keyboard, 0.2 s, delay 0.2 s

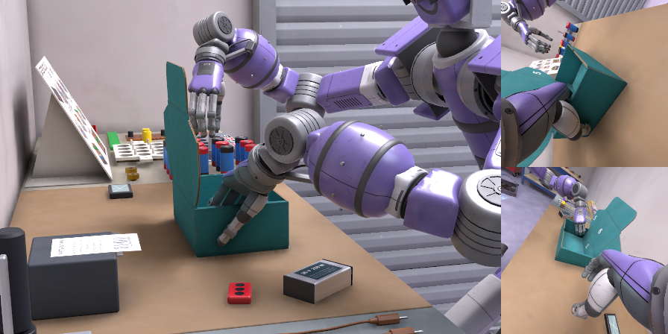R -81 235 1492, 1 100 0, -16 0 -99, 55, tips 15 12 124, 21 81 126, 4 82 125, -12 82 122. L -45 347 1105, -49 86 -10, 22 1 -98, 5, tips 12 -37 123, 21 -57 125, 4 -57 125, -13 -57 121. Base. Camera 1197, 0 21 98, 100 1 0

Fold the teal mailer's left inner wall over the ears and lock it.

L> a1 x5 thumb 0 0 -1 B 1 0 0.0
